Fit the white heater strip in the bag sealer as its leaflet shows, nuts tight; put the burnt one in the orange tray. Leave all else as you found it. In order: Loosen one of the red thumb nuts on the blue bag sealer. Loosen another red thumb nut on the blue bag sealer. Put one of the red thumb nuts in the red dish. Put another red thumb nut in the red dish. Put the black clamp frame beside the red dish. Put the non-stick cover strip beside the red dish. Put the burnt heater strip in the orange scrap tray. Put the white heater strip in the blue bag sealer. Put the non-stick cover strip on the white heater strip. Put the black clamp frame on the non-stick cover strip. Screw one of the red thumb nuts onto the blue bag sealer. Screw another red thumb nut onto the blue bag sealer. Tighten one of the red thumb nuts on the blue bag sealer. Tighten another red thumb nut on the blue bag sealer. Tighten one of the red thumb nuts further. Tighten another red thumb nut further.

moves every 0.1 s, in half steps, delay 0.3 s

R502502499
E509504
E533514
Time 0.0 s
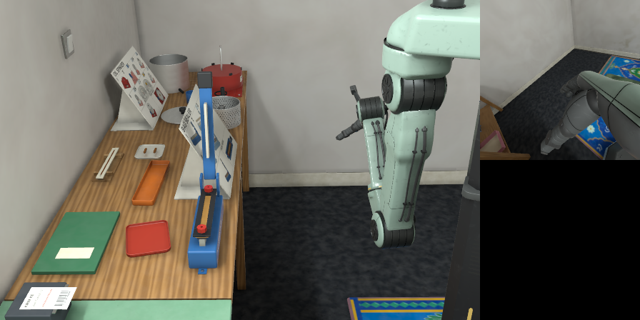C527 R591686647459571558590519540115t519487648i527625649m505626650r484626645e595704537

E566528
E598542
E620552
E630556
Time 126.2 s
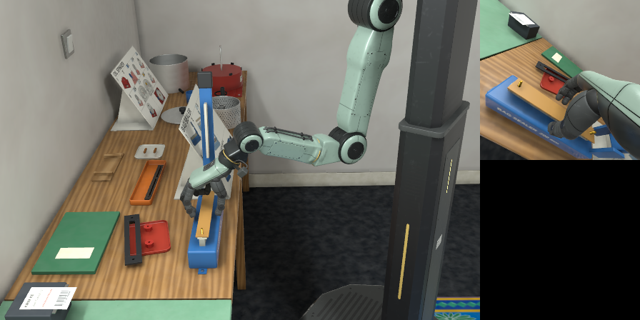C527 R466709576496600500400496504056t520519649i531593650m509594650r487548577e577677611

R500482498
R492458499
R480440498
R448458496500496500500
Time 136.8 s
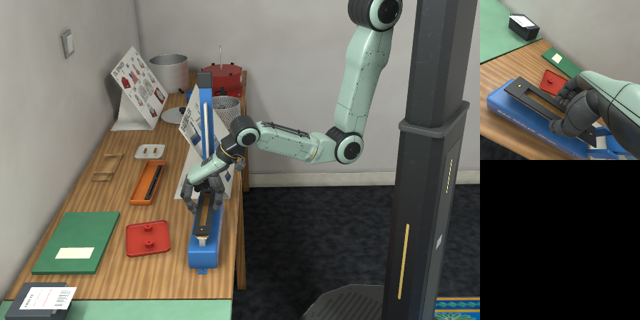C527 R466705576499600499400499503043t519524649i531586650m508586650r487552567e574676610

hold
hold
hold
R502502498t501510498i499495499m500495499
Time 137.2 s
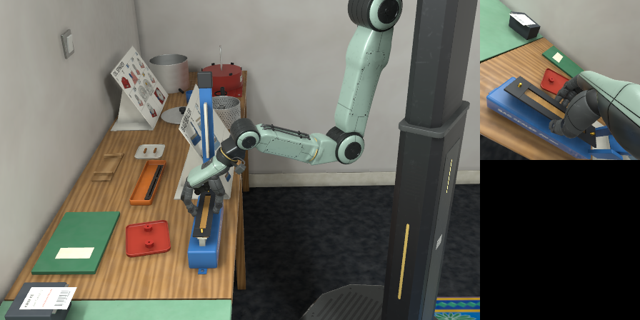C527 R466707576499600499400499503043t519524649i531586650m508586650r487552567e574677610

Rt500499500i500499500m500499500
Ri500501500m500501500
hold
Rt500501500i500502500m500502500
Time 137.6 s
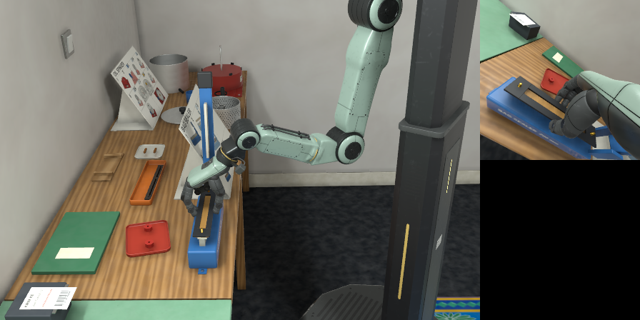C527 R466707576499600499400499503043t519524649i531586650m508586650r487552567e575677610

Rt500499500
Rt500496500i500505500m500505500r500500501
Rt501495500i500506500m500506500r500498505
Rt501497500r500498506
Rt501500500i500502500m500502500r500499506
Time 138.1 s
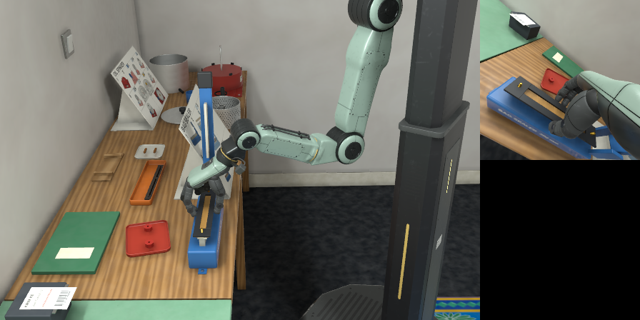C527 R466707576499600499400499503048t518521649i531588650m508588650r487552567e575677610

R502492500r500499507
R502478500r500499506
R502468498t500501500
R500464498r500499502
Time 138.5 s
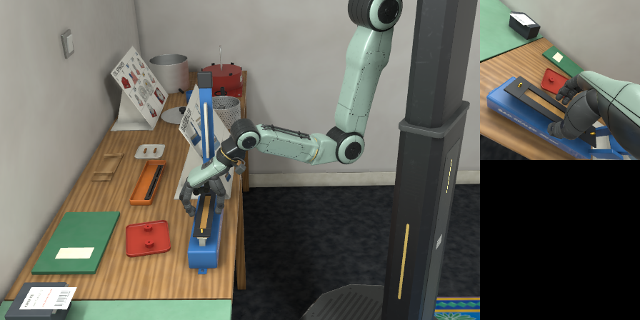C527 R466707576499600499400499503057t519518649i531593650m508594650r487550574e575677610

R500474498
R502488498
hold
R502502498
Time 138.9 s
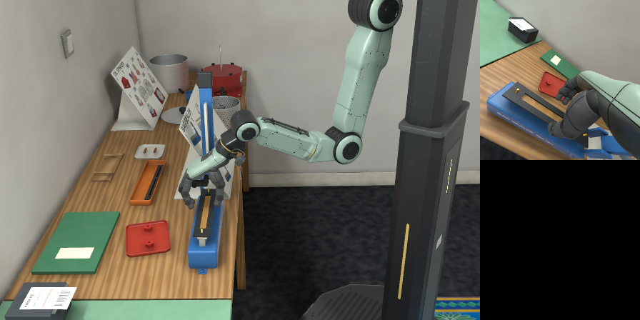C527 R466700576499600499400499503056t519519649i531593650m508594650r487549579e573676610

hold
Rt500499500i499501500m500499499
Rt500493501i497509501m499487494
Rt500481501i494521501m499469476
Rt500473500i493523500m500462453
Rt500475498i493522497m500475454
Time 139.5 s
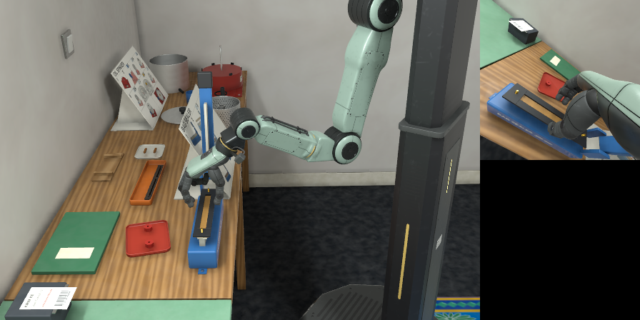C527 R466699576499600499400499503056t519519649i530594650m508593650r487548579e572676609

Ri494512497m501489469
Rm501499486
Rm501499493
Rm500500495
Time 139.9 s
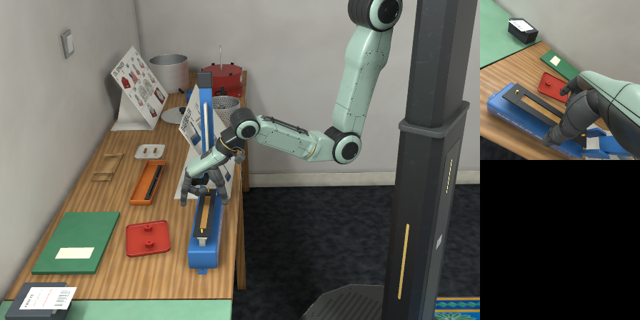C527 R466699576499600499400499503075t519493649i523619650m507554606r487548579e572676609

R496496499502500500500t500508501i500497501
R483490503504498501500t500511501i500494501
R456490506510494502500t500513501i500491501
R423498510518490503500t500512500i500490500
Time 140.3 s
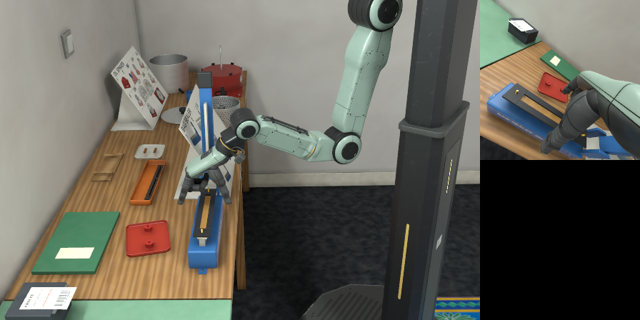C527 R466699576499600499400499503083t519487647i520625648m508553591r487548579e572676609

R404512514524484504500t500511500i500490500
R402530514528482505500t500511500i500490500
R406542515527482507500t500511500i500490500
R410550516525484507500t500511500i500489500
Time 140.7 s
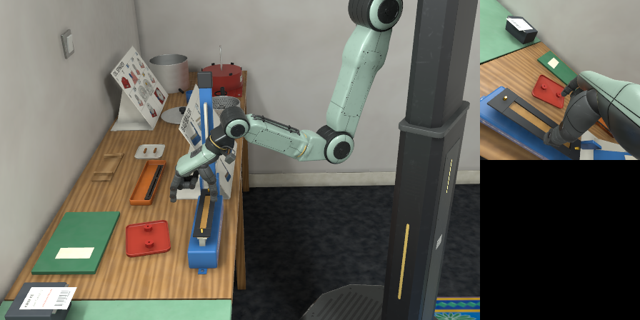C527 R453698578497600509400498497061t520503649i520613650m508552590r487548579e559672605

R417556517521486508500t500511500i500489500
R428562517517488507500t500510500i500489500
R444560514513492505500t500509500i500489500
R470546509507492505500t500508500i500489500
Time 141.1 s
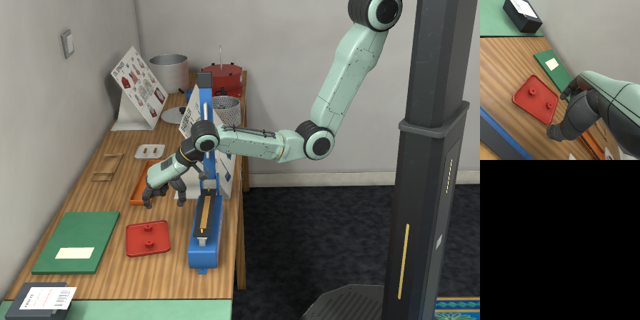C527 R432708583492596528401497484041t519516649i520600650m508552590r487548579e546666602

R491530502t500499500i500498500
R504516501t501505499i501493499m500500498r500500498
R504504499500498502500t500499500i500499500m500501500r500500501
Rt500503500i500496500m500500501r500500501
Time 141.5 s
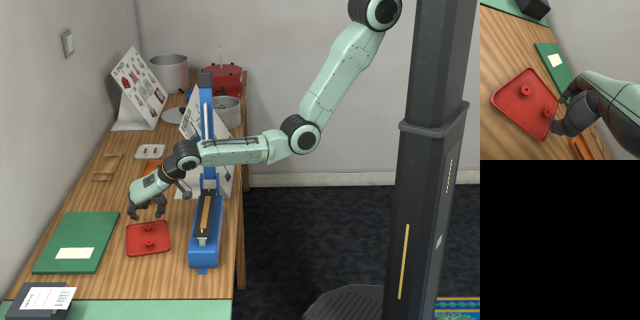C527 R421719586488593536403497477023t519527649i520587650m508552590r487548579e540662601

R502502498i499500500m500500501
Rt500509499i500492499m500500498r500500498
Rt499500500i499500500m500501500r499500500
R502508498500498500500t500502500i500498500m500500501r499500500
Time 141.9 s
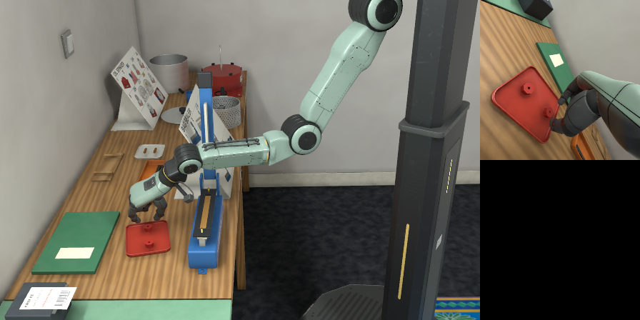C527 R421720586487593535403495476022t520527648i520585650m508553589r487548580e541663601

R502518498500496498500t500497501i500502501r500500501
R500526500500496498500
R500530500500496500500
R502526498
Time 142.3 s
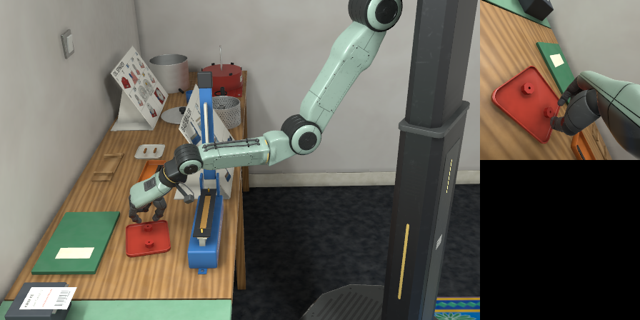C527 R421721585487593535403496475018t519531648i520583650m508552589r486548579e540663602

R502518498
R502508498
hold
hold
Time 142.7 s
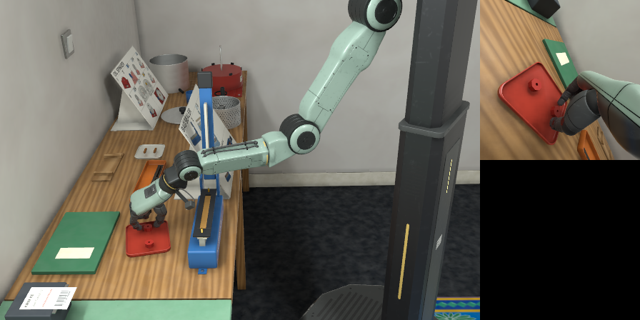C527 R420727585487593535404496473019t519530649i520583650m508552590r487548580e540662602

Rt501504500i500497500
Rt501508500i500493500
Rt501511500i501490500
Rt502506500
Ri500496500
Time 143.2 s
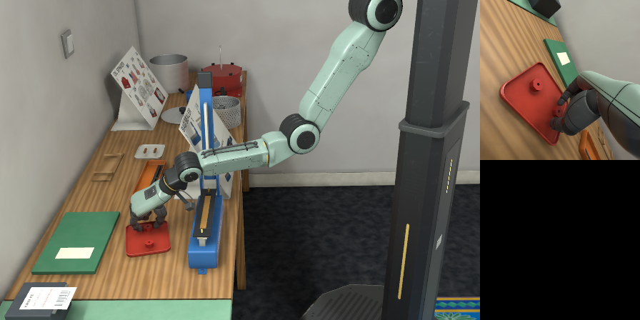C527 R420727585487593535404496473019t518530649i520583650m508552590r487548580e540662602

Rt502507498i501493498m500500499r500500499
Rt503514496i502487496m500500496r500500497
Rt503521493i503481493r500500496
R502500500m500500496
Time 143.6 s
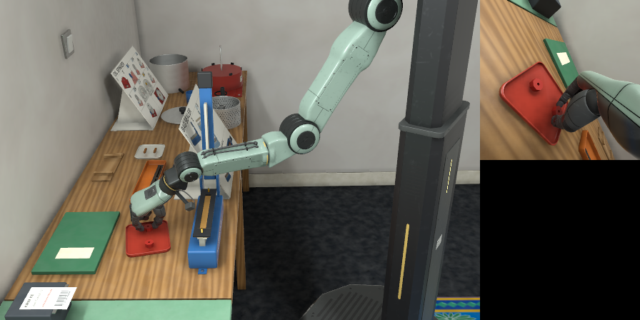C527 R420727585487593535404496473010t518535649i521576651m508552590r487548580e540662602

R502490500t504521494i503481494m500500496r500500497
R502478500t503517495i502484495m500500496r500500497
R502472498t503511497i502490497m500500496r500500497
R502474498t502510498i501491498m500500496r500501497
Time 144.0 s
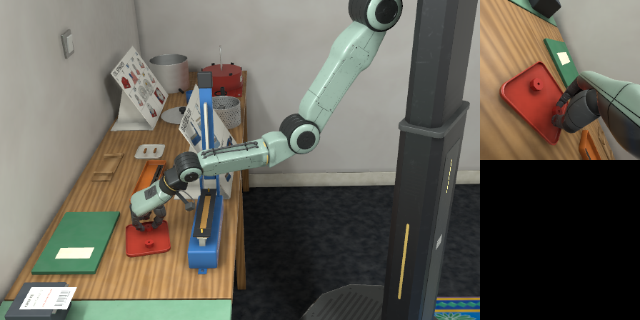C527 R421727586487593535404496473008t518537648i521575650m508553585r487548576e540662602

R502486498m500500496r500501497
Rm500500496r500501497
Rr500501497
Rm500501498
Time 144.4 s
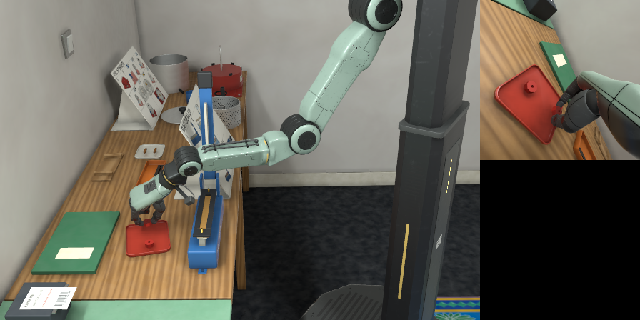C527 R420722586486593535404496473008t519537649i521575650m508553581r487549572e540663602

R504494499
R506480499i502489497m500501499r500502499
R512464502500498500500
R529448509500492500500
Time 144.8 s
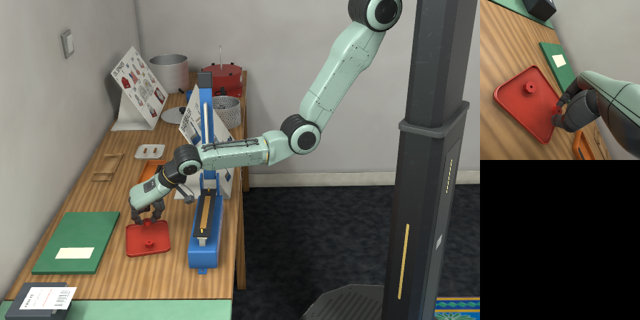C527 R420721586487593535404496473009t519537649i521576651m508553577r487550569e540663602

R546438517500490500500t501511497i501488497
R561446522502486500500t502513496i502486496
R574458526502482498500t501515496i502485495
R586466530500480498500t502518495i503482494
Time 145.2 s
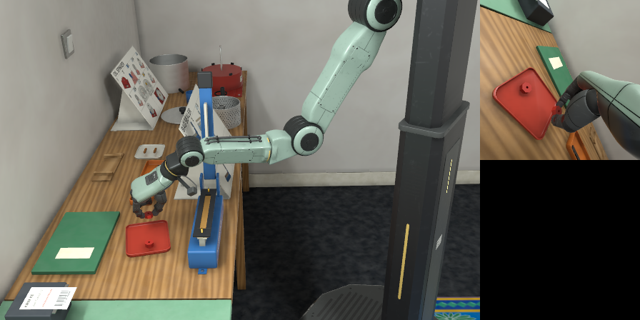C527 R425712587485593534405496469009t519537649i521576651m508554576r487552568e547666604

R593466534500478498500t502520494i503481493
R601468535500476498500t503521494i503480494
R603468536500474498500
R597476535500476498500
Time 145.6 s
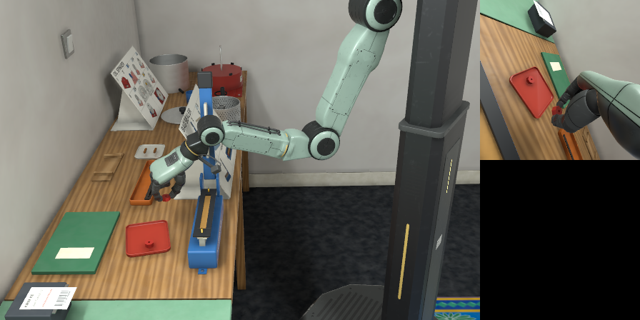C527 R438703592480593532409495458009t518537649i521575650m508554576r487552568e558672609

R584498530500480498500
R563518522501486496500
R532524512503490496500
R510520502502494498500t502518494i503481493
